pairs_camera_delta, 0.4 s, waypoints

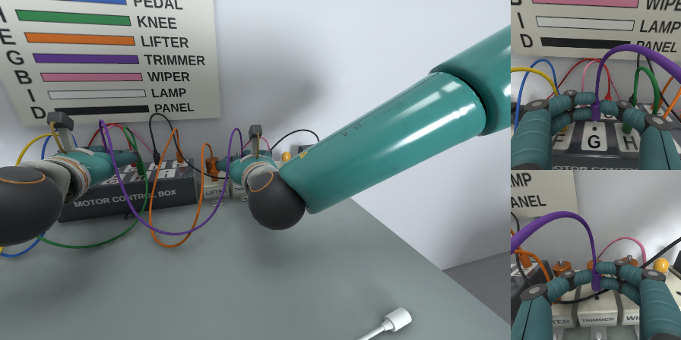R -30 -28 476, -24 -28 93, 97 -10 22, 5, tips 0 -13 129, 12 8 130, -12 12 131. L -290 -32 411, -26 -28 92, 97 -10 24, 6, tips 0 13 129, 12 -9 129, -12 -12 131. Base. Head -7 25. Camera 1063, 0 -91 -42

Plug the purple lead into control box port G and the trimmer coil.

R: position x=-1 y=+0 z=+1 rotation rx=-0.1 ry=-0.2 rz=+0.0 grip=-5 thumb thumb_x=+0 thumb_y=+13 thumb_z=-8 index index_x=+0 index_y=-10 index_z=-6 middle middle_x=+0 middle_y=-12 middle_z=-6 | L: position x=-1 y=-1 z=+3 rotation rx=-0.1 ry=+0.1 rz=+0.0 grip=-6 thumb thumb_x=+0 thumb_y=-12 thumb_z=-7 index index_x=+0 index_y=+9 index_z=-4 middle middle_x=+0 middle_y=+12 middle_z=-6 | base forward=+0 left=+0 turn_left=+0.0 | head pan=+0.1 tilt=+0.0
